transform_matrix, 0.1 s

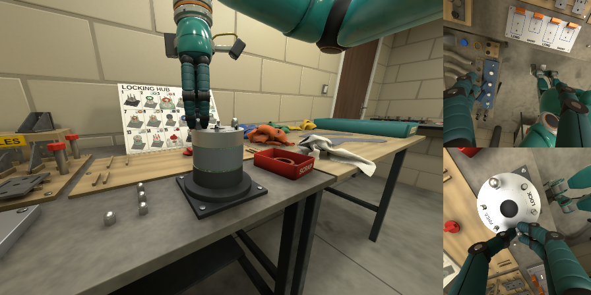R 415 -205 999, 0 0 -100, -85 53 0, 1, tips 0 -9 145, 12 8 146, -12 9 147. L 339 402 1263, 0 0 -100, 0 -100 0, 126, tips 0 75 145, 12 -74 147, -12 -74 147. Base. Head -40 15. Camera 175 -60 1019, 74 -62 -26, -64 -77 0
right matrix: -0.528 -0.849 0.000 0.415 -0.849 0.528 -0.001 -0.205 0.001 -0.001 -1.000 0.999; gripper: 0.001; thumb: 0.000 -0.009 0.145; index: 0.012 0.008 0.146; middle: -0.012 0.009 0.147
left matrix: 1.000 0.000 0.005 0.339 0.000 -1.000 0.000 0.402 0.005 0.000 -1.000 1.263; gripper: 0.126; thumb: 0.000 0.075 0.145; index: 0.012 -0.074 0.147; middle: -0.012 -0.074 0.147
base: 0.000 0.000 0.000
head: -0.698 0.262

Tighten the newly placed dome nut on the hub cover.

right matrix: -0.869 -0.495 0.000 0.414 -0.495 0.869 -0.001 -0.205 0.001 -0.001 -1.000 1.000; gripper: 0.000; thumb: 0.000 0.001 0.141; index: 0.012 0.001 0.144; middle: -0.012 0.002 0.144
left matrix: 1.000 0.000 0.004 0.339 0.000 -1.000 0.000 0.403 0.004 0.000 -1.000 1.263
